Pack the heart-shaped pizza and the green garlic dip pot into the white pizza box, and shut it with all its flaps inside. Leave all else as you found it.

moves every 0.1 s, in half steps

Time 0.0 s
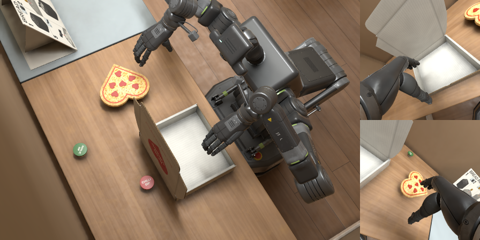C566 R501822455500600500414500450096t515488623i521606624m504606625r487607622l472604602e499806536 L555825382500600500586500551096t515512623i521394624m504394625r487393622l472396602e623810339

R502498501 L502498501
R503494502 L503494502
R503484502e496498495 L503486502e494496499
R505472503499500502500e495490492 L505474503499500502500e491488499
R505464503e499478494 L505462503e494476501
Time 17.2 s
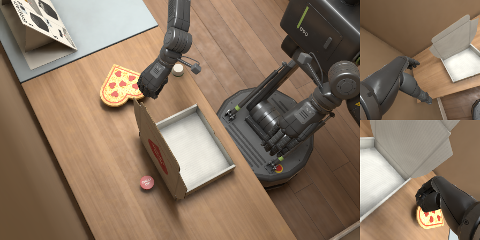C566 R502830423500600500430500429000t515544621i521553625m504553624r488558621l473571609e526776519 L585757358500600500580500560096t515512623i521394624m504394625r487393622l472396602e660750335

Rt499492504i501500502m500498502l500495500
R503498502t499491502i500503501m500505501r500502500l500492500
R512504522500498500500t500489501i500512500m500513500r500509500l500499500
R523512547500494500500t500486500i500517500m500517500r500510500l500507500
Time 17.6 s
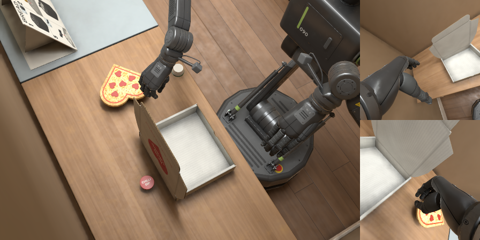C566 R503831425500600500431500428014t514531624i522561626m504561625r488562622l472565609e526776521 L585757358500600500580500560096t515512623i521394624m504394625r487393622l472396602e660750335

R537522577500490500500t500484500i500517499m500517500r500513500l500512500
R547530595500486500500t500483500i500518499m500515500r500514500l500517500
R555536612500484500500t500482500i499518499m500517500r500519500l500518500
R556536618500484500500t501483500i499518500m500519500r500516501l500517498
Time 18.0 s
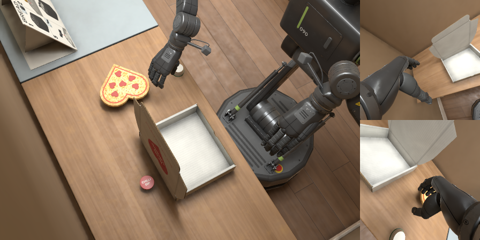C566 R513837444499600500438499422058t514510624i521584625m504582625r488581622l472588609e532776539 L585757358500600500580500560096t515512623i521394624m504394625r487393622l472396602e660750335

R555534612501484498500t501483500i500516500m500520500r500519500l500514496
R551532600501486498500i500511500m500513500r500514499
R542526580501488498500l500505498
R532518562501490498500
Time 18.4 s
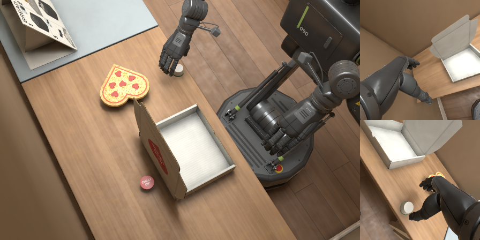C566 R522844463500600500446500416087t515496624i521598625m504598626r488598621l472598606e543772557 L585757358500600500580500560096t515512623i521394624m504394625r487393622l472396602e660750335

R520510536
hold
R502500501500500500500
hold
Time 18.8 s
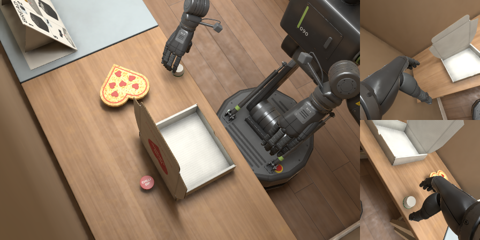C566 R524845466500600500447500415087t515496624i521598625m504598626r488598621l472599605e546770561 L585757358500600500580500560096t515512623i521394624m504394625r487393622l472396602e660750335

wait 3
R501498498
R499500497
hold
hold
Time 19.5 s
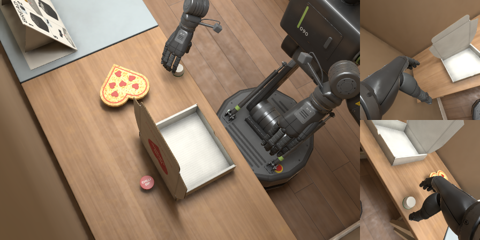C566 R524845466500600500447500415087t515496624i521598625m504598626r488598621l472599605e546771561 L585757358500600500580500560096t515512623i521394624m504394625r487393622l472396602e660750335

R503498499
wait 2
Li501500500r500505501
Lm501500500r500528499l501515506
Li502500500m502500500r501560478l505546502
Lr502558452l507563477
